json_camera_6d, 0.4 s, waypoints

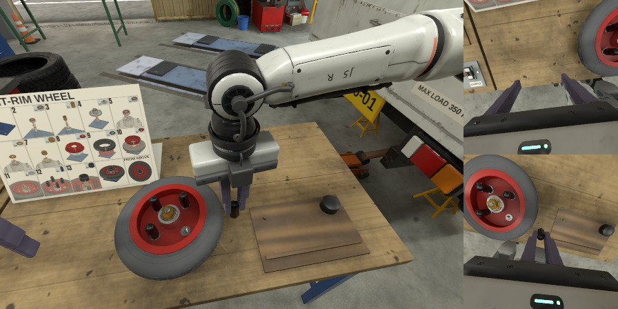R 5 102 420, 1 70 72, 96 -20 18, 18. L -398 165 341, 0 69 72, 98 -13 12, 104. Base. Camera 1363, 0 -69 -72
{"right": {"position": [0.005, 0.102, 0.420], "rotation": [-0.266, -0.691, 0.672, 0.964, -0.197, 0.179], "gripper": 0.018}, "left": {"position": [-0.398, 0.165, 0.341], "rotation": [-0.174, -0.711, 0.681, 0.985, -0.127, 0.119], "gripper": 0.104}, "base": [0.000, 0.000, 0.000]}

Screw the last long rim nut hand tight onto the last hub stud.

{"right": {"position": [-0.057, 0.099, 0.408], "rotation": [-0.807, -0.423, 0.413, 0.591, -0.585, 0.555], "gripper": 0.008}, "left": {"position": [-0.398, 0.165, 0.341], "rotation": [-0.174, -0.711, 0.681, 0.985, -0.128, 0.118], "gripper": 0.104}, "base": [0.000, 0.000, 0.000]}
